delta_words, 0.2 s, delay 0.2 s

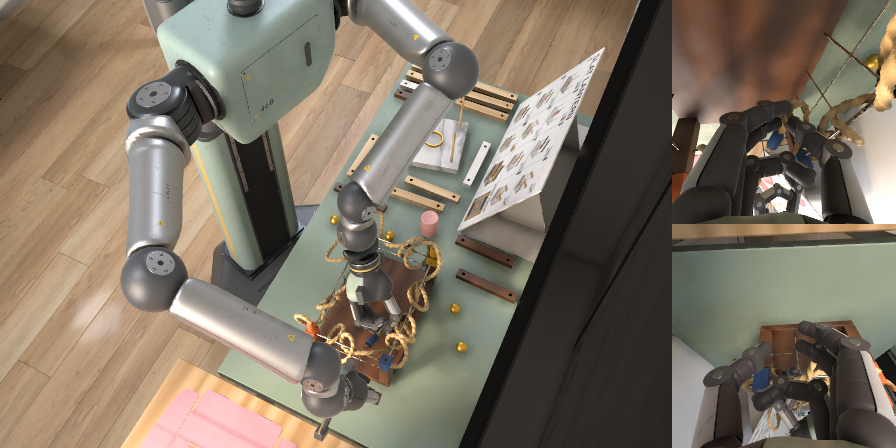R -44 1347 462, 18 91 36, -91 1 42, 26, tips 0 -23 145, 23 24 147, 0 21 147, -23 -21 97. L 8 1362 587, 16 86 -48, 93 -30 -22, 4, tips 0 12 146, 23 -1 142, 0 -9 146, -23 22 97. Base. Camera 1442, -5 85 52, 100 6 0

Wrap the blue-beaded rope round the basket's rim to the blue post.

R right 0 open 1t500500500i500500499m500500500r500500501 L right 5 down 1 near 9 tipaway 2 ccw 7 close 4t500498499i500500500m500505498r500500501 B500500500
